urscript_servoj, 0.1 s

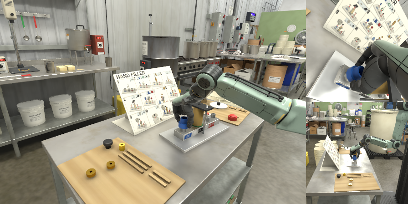R joints -17 -1 109 -23 -77 21, 554 69 86, -2 -17 -99, 99 -15 0, 24, tips 13 25 148, 21 83 150, 8 54 76, -14 51 67. Torso joints 789. Base. Camera 121 613 437, 71 -60 -36, -64 -77 3
servoj([-0.2934, -0.0108, 1.8944, -0.4031, -1.3438, 0.3643])
rq_move(201)
set_thumb([0.013, 0.025, 0.148])
set_index([0.021, 0.083, 0.150])
set_middle([0.008, 0.054, 0.076])
set_ring([-0.014, 0.051, 0.067])
set_torso([0.789])
set_base([0.000, 0.000, 0.0000])

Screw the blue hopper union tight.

servoj([-0.3093, 0.0015, 1.8833, -0.4438, -1.3776, 0.4356])
rq_move(234)
set_thumb([0.025, 0.053, 0.141])
set_index([0.024, 0.059, 0.142])
set_ring([-0.014, 0.051, 0.068])
set_base([0.000, 0.000, -0.0002])
